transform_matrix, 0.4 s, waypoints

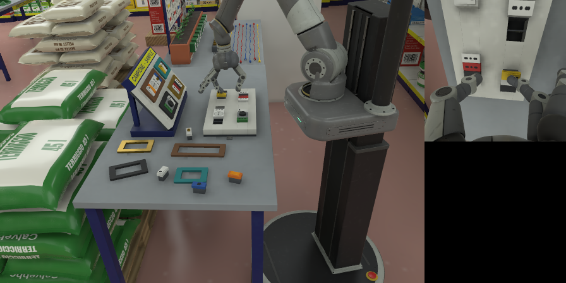R 296 -418 84, -7 2 -100, 97 -25 -7, 53, tips 0 -40 175, 30 124 157, 0 36 177, -30 124 157. Base. Camera 567 1040 773, -10 -83 -55, -98 16 -7
matrix: 0.250 0.966 -0.066 0.296 0.968 -0.249 0.020 -0.418 0.003 -0.069 -0.998 0.084; gripper: 0.053; thumb: 0.000 -0.040 0.175; index: 0.030 0.124 0.157; middle: 0.000 0.036 0.177; ring: -0.030 0.124 0.157
base: 0.000 0.000 0.000

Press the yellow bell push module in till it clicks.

matrix: 0.249 0.966 -0.068 0.296 0.968 -0.249 0.021 -0.417 0.004 -0.071 -0.997 0.066; gripper: 0.055; index: 0.030 0.124 0.158; middle: 0.000 0.038 0.178
